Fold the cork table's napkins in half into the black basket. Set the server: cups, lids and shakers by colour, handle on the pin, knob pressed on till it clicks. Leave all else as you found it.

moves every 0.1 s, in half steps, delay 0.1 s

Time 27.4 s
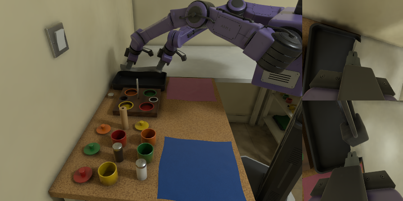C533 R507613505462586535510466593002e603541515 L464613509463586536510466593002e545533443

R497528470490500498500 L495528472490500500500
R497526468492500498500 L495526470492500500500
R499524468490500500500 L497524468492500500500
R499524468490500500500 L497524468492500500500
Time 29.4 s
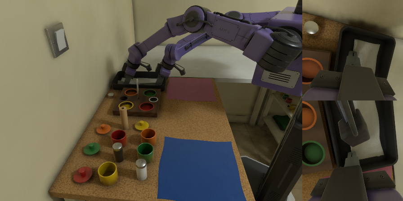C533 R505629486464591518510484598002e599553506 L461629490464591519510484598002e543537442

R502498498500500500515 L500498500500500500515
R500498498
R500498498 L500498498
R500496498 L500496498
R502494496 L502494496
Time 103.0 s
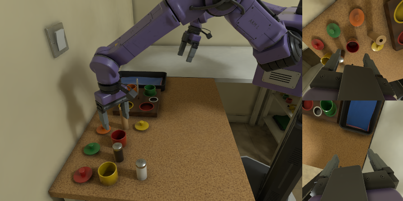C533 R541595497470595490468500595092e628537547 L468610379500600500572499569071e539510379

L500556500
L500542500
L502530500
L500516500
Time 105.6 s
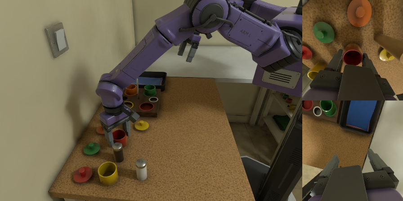C533 R541595497470595490468500595092e628537547 L468627379500600500572500569061e534519380

L500498500500500500497
L500500500500500502497
L500500502500500502497
L500500500500500500497
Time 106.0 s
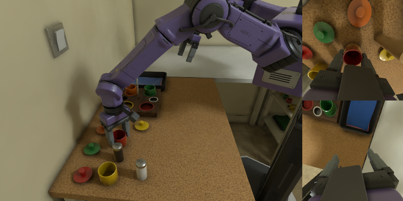C533 R541595497470595490468500595092e628537547 L468627379500600500572500569055e534519380

L502500500500500500497
hold
hold
L500500500500500500497
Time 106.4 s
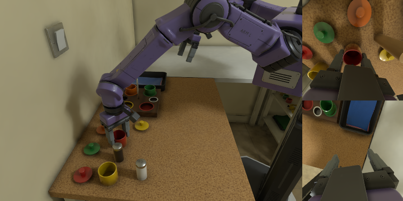C533 R541595497470595490468500595092e628537547 L469627379500600500572500569055e534519380

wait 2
L500494500
L500484500
L500470500
L502456500
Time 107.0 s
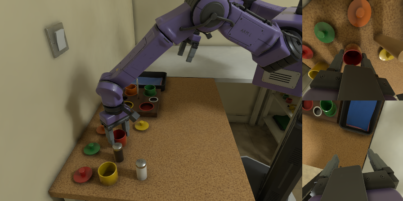C533 R541595497470595490468500595092e628537547 L468625379500600500572500569055e534517380

L504442502
L506434504
L514434508
L526440515
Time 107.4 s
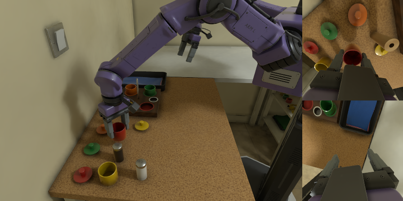C533 R541595497470595490468500595092e628537547 L469615380499600500572500569055e538511380

L547452525
L563460534
L573466544
L577472550
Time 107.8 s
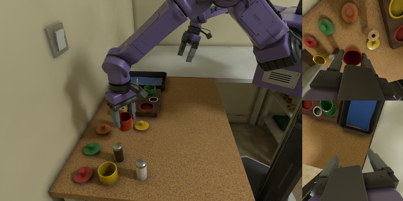C533 R541595497470595490468500595092e628537547 L476608384499600500572500569055e543505381

L572478560
L562486570500500498500
L548494583
L539500591
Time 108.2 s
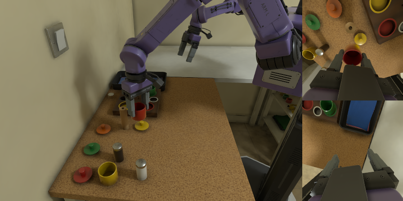C533 R541595497470595490468500595092e628537547 L489605396499600500572500569055e552495388

L531504595
L525506597
L521510595
L513516592
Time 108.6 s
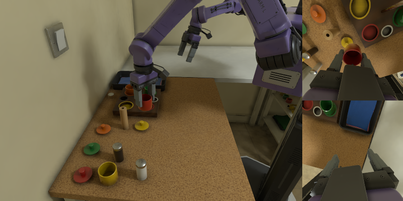C533 R541595497470595490468500595092e628537547 L493606412500600500572500569055e553494397

L504524584
L498530576
L494536562
L493538548
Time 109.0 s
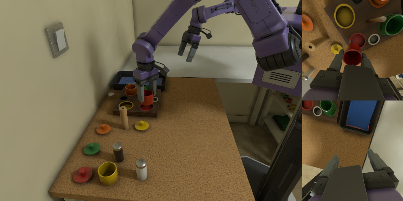C533 R541595497470595490468500595092e628537547 L493610425500600500572500569055e550497405

L495536532
L499532518
L500524508
L500518502
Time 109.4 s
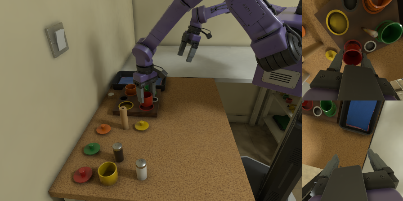C533 R541595497470595490468500595092e628537547 L493616429500600500572500569055e547501408

hold
hold
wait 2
L502502500
L500504500
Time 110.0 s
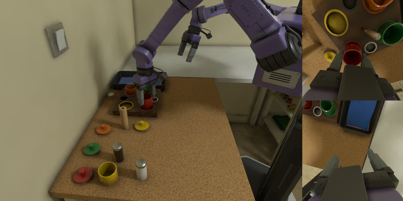C533 R541595497470595490468500595092e628537547 L492618430500600500572500569055e546502409

L500508500
L500512500
L500514500
L500516500
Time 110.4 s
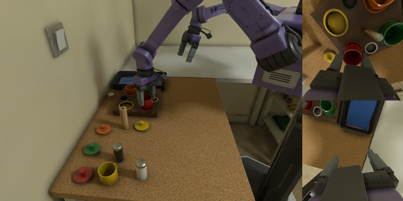C533 R541595497470595490468500595092e628537547 L493620430500600500572500569055e546503409

L500518500
L502518500
L502516500
L500512500
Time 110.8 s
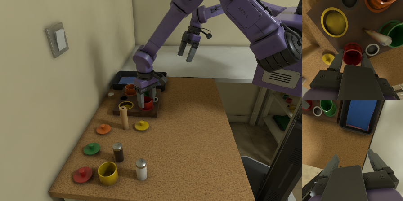C533 R541595497470595490468500595092e628537547 L493623430500600500572500569055e544504410

hold
hold
hold
hold
L500502500500500500516
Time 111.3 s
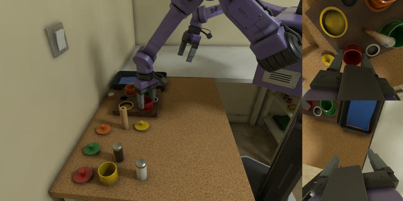C533 R541595497470595490468500595092e628537547 L493623430500600500572500569055e544505410

L500500500
hold
L500496500
L502490500
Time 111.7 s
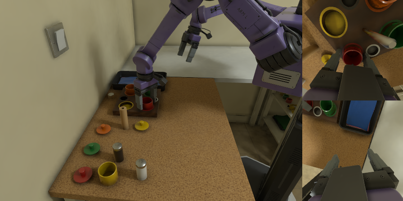C533 R541595497470595490468500595092e628537547 L492623430500600500572500569071e544504410

L500482500
L500470498
L500458496
L500450486500496500500
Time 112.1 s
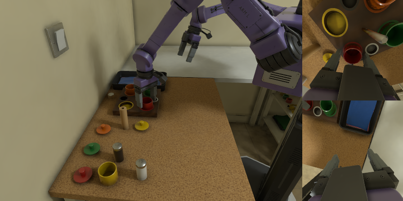C533 R541595497470595490468500595092e628537547 L492619429500600500572500569071e546502409

L497446474500494500500
L497450454500488500500
L494456434500484500500
L492462418500480500500
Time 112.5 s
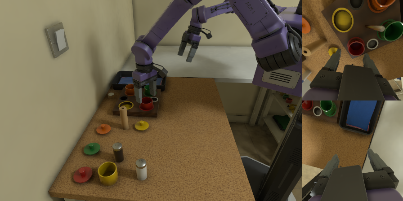C533 R541595497470595490468500595092e628537547 L492610423499600500568500573071e550497404

L489468408498476498500
L487474402498474498500
L483480398498470500500
L477486397500468500500
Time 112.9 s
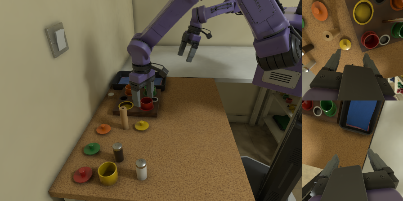C533 R541595497470595490468500595092e628537547 L490606409500600500559500581071e552495398

L471494393500464500500
L465498391500460500500
L463502389500458500500
L461502389498458500500
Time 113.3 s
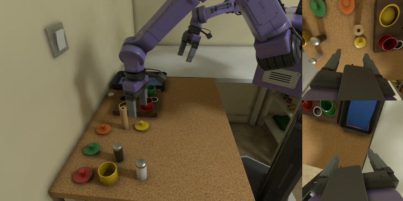C533 R541595497470595490468500595092e628537547 L485605389500600501537499593071e550497390

L463504391498458500500
L461502391498460500500
L461504391500460500500
L459506393500462500500
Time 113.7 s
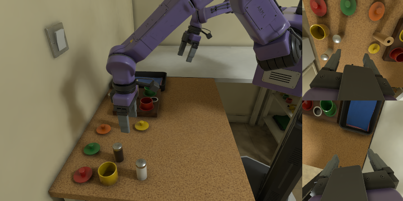C533 R541595497470595490468500595092e628537547 L478605371500600500514500599071e546502384

L459510397500466502500
L457512401498470502500
L455514407498474502500
L458518415498478500500
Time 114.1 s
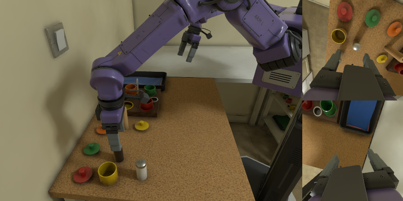C533 R541595497470595490468500595092e628537547 L471607354500600500495500600071e540510377

L462524427500480500500
L472534445500486500500
L481540463500490502500
L489542480
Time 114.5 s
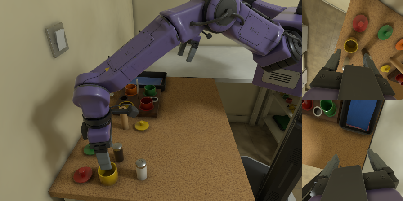C533 R541595497470595490468500595092e628537547 L466612343500600501486499599071e536520371

L494540490
L498534498
L500524500
L500514500
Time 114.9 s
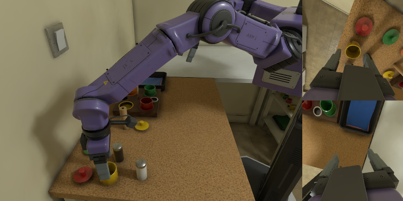C533 R541595497470595490468500595092e628537547 L465618342500600500485500599071e534524370

hold
hold
hold
L500504502
L500508502
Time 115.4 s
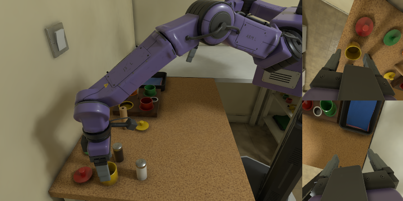C533 R541595497470595490468500595092e628537547 L465619342499600500485500599071e534524370

L502518502
L502526502
L502532502
L500532500
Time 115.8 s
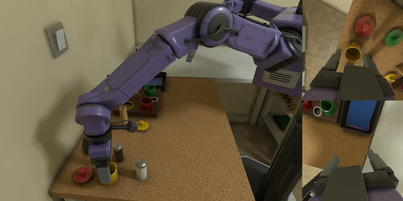C533 R541595497470595490468500595092e628537547 L466623342500600500485500599071e533526370

L500526500
L500520502
hold
hold
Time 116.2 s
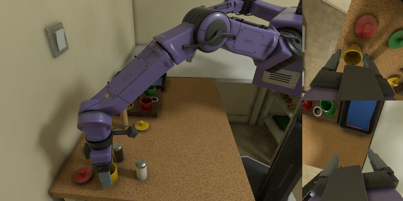C533 R541595497470595490468500595092e628537547 L466627342500600500485500599071e532528370

hold
L500500500500500500497
hold
L500500500500500500497
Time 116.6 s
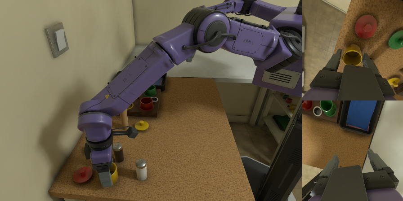C533 R541595497470595490468500595092e628537547 L465627342500600500485500599068e532529370

hold
L500498500500500500497
hold
L500498500500500500497
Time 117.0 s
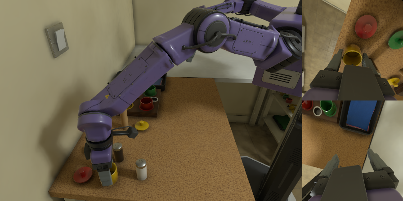C533 R541595497470595490468500595092e628537547 L465627342500600500485500599062e532529370

hold
L500500500500500500497
hold
L500500500500500500497
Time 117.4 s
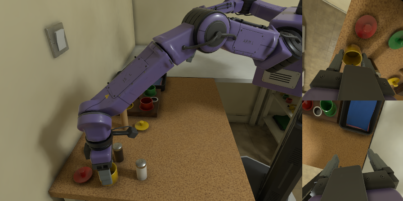C533 R541595497470595490468500595092e628537547 L465627342500600500485500599055e532529370

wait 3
L502500500500500500497
hold
hold
L500500500
hold
hold
L500492500
L500484500
L500468500
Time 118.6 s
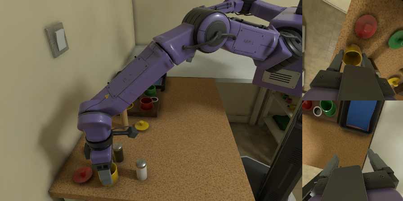C533 R541595497470595490468500595092e628537547 L465627342500600500485500599055e532529370

L500452500
L502436500
L502426502
L502422504
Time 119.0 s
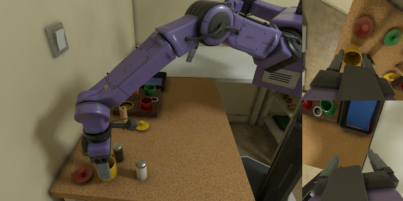C533 R541595497470595490468500595092e628537547 L465619342500600500485500599055e534525370

L500422508
L501430522
L499440540
L498452564
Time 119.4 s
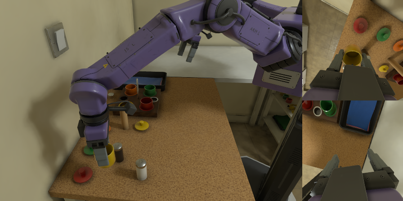C533 R541595497470595490468500595092e628537547 L465605345499600500485500599055e537516373

L498462584
L497470600
L497476610
L497478612
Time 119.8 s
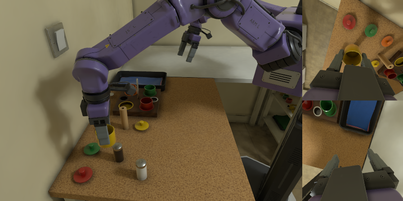C533 R541595497470595490468500595092e628537547 L465599361499600500485500599055e539510381

L499480614
L499480612
L501484614500502500500
L501488614500506500500
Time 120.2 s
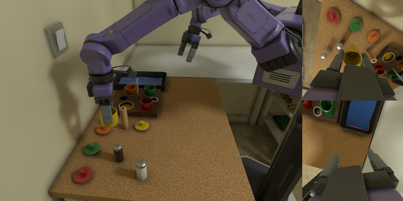C533 R541595497470595490468500595092e628537547 L464596379499600500485500599055e540507391

L503494616500508500500
L503496614500508498500
L503498614502508500500
L505500614502510500500
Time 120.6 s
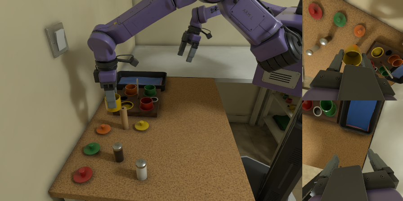C533 R541595497470595490468500595092e628537547 L464596399500600499490501599055e541506400

L505500614502510500500
L507504610500510500500e504510558
L507510604500508500500
L511520594
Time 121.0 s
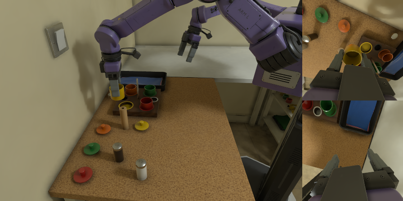C533 R541595497470595490468500595092e628537547 L465596417500600500495500600055e541507410

L514530582500504500500
L516540564
L515546548
L513550534
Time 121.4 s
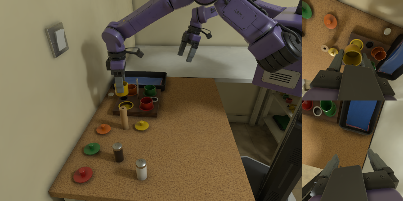C533 R541595497470595490468500595092e628537547 L467602429500600499497501600055e541510416

L509550522
L506552512
L502550504
L502546502
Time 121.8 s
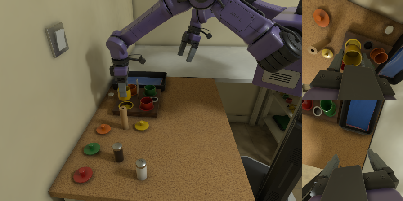C533 R541595497470595490468500595092e628537547 L468610432500600499497501600055e540513418

L500540500
L500530500
L500520500
hold
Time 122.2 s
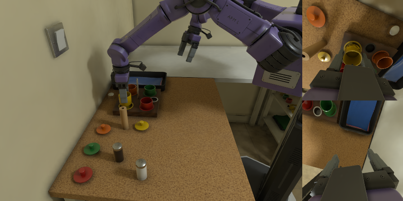C533 R541595497470595490468500595092e628537547 L468617432500600500497500600055e538517419

hold
L500500500
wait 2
L500500500
L500504500
L500508500
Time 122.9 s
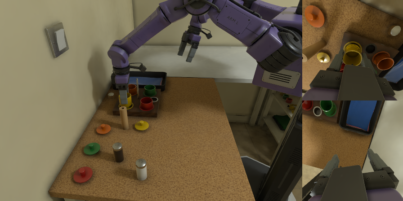C533 R541595497470595490468500595092e628537547 L468618432500600500497500600055e538517419

L500512500
L500514500
L502516500
L502518500
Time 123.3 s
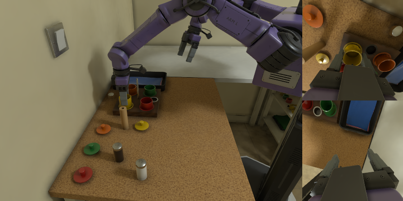C533 R541595497470595490468500595092e628537547 L468620432500600500497500600055e537518419

L502518500
L500516500
L500512500
hold
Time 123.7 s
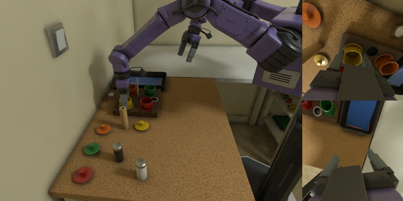C533 R541595497470595490468500595092e628537547 L468623432500600500497500600055e536520420

hold
hold
L500502500500500500516
L500500500
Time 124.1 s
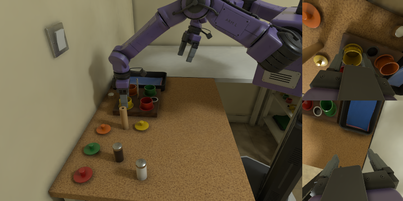C533 R541595497470595490468500595092e628537547 L468623432500600500497500600071e536520419

L500498500
L502494500
L502490500
L500482500
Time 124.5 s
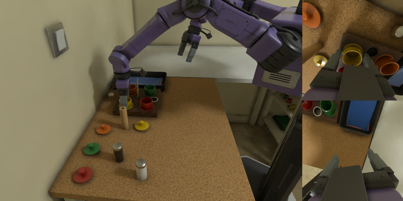C533 R541595497470595490468500595092e628537547 L468623432500600500497500600071e536520419

L500470500
L502458498500500500496
L506446492
L511440482500500500497
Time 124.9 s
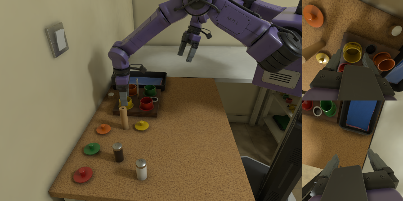C533 R541595497470595490468500595092e628537547 L468618432499600500497500600067e537517419

L519442467
L527448455500500498497
L534458445
L540470437500500498497
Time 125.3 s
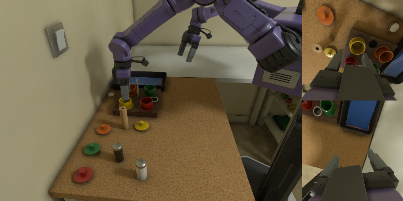C533 R541595497470595490468500595092e628537547 L472608427500600500497500600061e542510416

L544484433
L546496429500500500497e527464473
L548506429
L546512429500500500497
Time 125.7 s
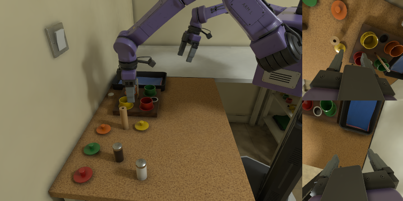C533 R541595497470595490468500595092e628538547 L480606414500600500497500600055e548501409

L542518435
L536524445498500500497
L527534459
L519542473498500498497
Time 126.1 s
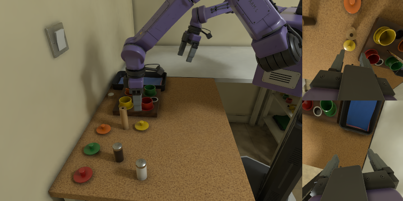C533 R541595497470595490468500595092e628537547 L486610404499600500497500600049e549498405

L510550484
L504554492500500500497
L502552498
L502548500500500500497
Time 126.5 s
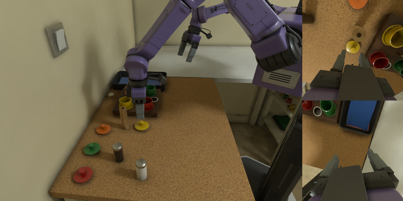C533 R541595497470595490468500595092e628537547 L488618402500600500497500600043e545502404

L502536502
L500524502500500500497
L500512500
hold
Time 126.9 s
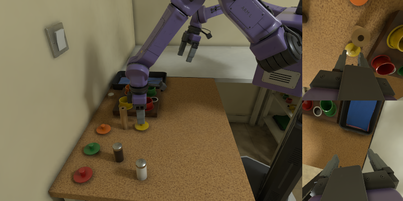C533 R541595497470595490468500595092e628537547 L488623403500600500497500600037e543505405

hold
L500500500
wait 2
L500502500
L500506500
L500514500
